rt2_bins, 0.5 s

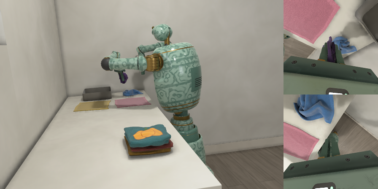R 452 -157 997, 0 -2 -100, -1 -100 2, 7. L 517 61 973, -2 -27 -96, 94 -32 7, 16. Base. Camera -823 1613 1282, 58 -79 -22, -81 -58 -6

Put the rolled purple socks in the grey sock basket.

0 128 128 128 128 128 128 235 190 148 124 139 103 98 222 128 128 128
